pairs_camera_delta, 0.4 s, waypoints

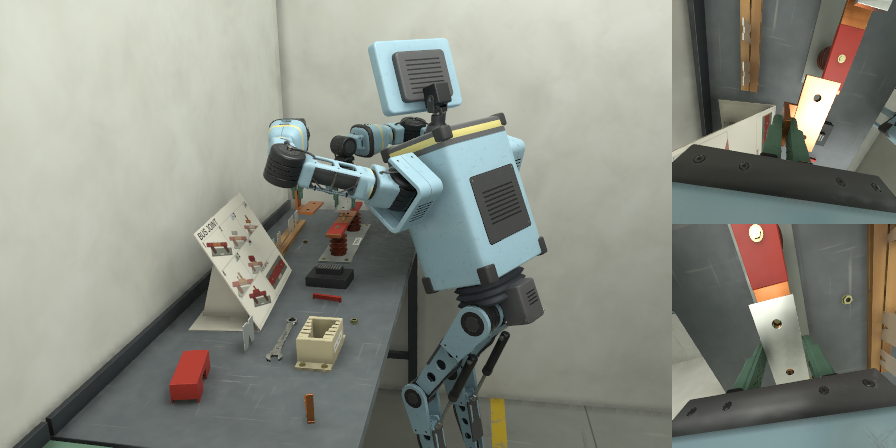R 32 -70 2194, 3 96 29, -97 -3 22, 49. L -122 -92 1967, 4 95 30, 97 4 -25, 8. Base. Camera 724, -4 -96 -29

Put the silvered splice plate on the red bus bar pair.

R: position x=+2 y=+4 z=+2 grip=-10 | L: position x=+1 y=-2 z=-1 rotation rx=+0.0 ry=+0.1 rz=-0.3 grip=-8 | base forward=+0 left=+0 turn_left=+0.0
